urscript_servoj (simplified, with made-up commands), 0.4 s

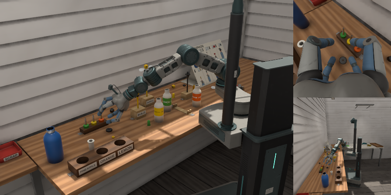R joints 8 -94 56 69 13 6 145, 356 649 105, 29 71 -65, 48 -69 -54, 70, tips 0 -44 158, 44 0 157, 0 45 157, -44 0 157. Torso joints 582. Base. Camera -1090 977 859, 85 -34 -41, -38 -92 -3
servoj([0.1457, -1.6375, 0.9826, 1.2032, 0.2338, 0.1088, 2.5305])
rq_move(144)
set_thumb([0.000, -0.044, 0.158])
set_index([0.044, 0.000, 0.157])
set_middle([0.000, 0.045, 0.157])
set_ring([-0.044, 0.000, 0.157])
set_torso([0.582])
set_base([0.000, 0.000, 0.0000])

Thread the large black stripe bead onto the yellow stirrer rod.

servoj([0.1403, -1.6078, 1.0496, 1.1948, 0.2027, 0.0421, 2.5194])
set_middle([0.000, 0.044, 0.157])
set_ring([-0.044, 0.000, 0.156])
set_base([0.000, 0.000, -0.0003])
